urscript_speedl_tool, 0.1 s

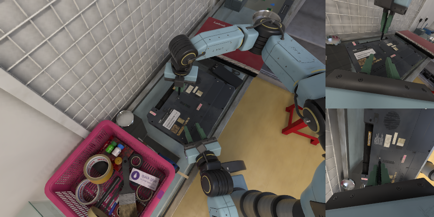R 38 610 377, -1 100 0, 98 1 -19, 9. L 78 629 213, -24 34 91, 97 0 25, 34. Camera 734, -4 90 43, 100 5 0

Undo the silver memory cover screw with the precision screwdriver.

speedl(in_tool([-0.004, -0.002, 0.024, 0.00, 0.01, -1.33]), a=5) # right
rq_move(255) # right
speedl(in_tool([0.000, 0.000, 0.000, 0.00, 0.00, 0.00]), a=5) # left
rq_move(175) # left
